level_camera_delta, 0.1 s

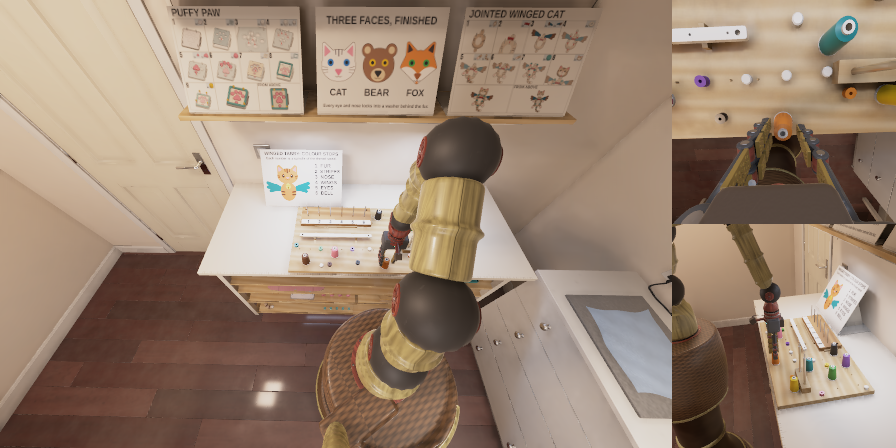R 221 858 461, 0 100 -1, 100 0 -1, 39. Base. Camera 1810, 0 80 61, 100 0 0

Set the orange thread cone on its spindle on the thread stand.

R500500500500500500462 B500500500
